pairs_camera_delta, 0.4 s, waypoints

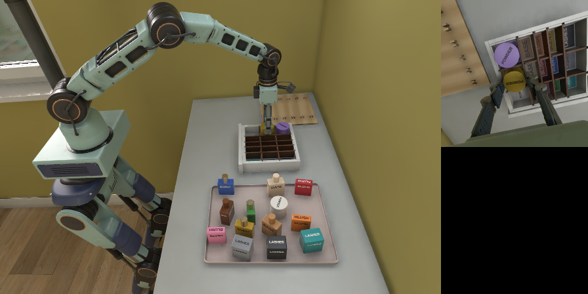R 183 -88 1138, 10 75 65, -5 66 -75, 51. Base. Camera 1589, -10 -75 -65

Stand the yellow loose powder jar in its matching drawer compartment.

position x=+0 y=+2 z=+2 rotation rx=+0.0 ry=-0.2 rz=+0.1 grip=-4
